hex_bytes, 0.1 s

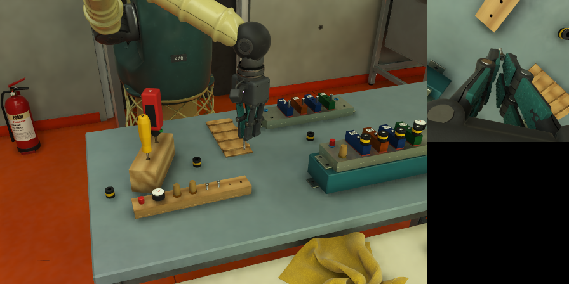R 80 534 930, 0 100 -1, -65 1 76, 8. Base. Camera 677, -1 52 85, 100 2 0

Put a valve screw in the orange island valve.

7018297E17FE80561EFFF800800800
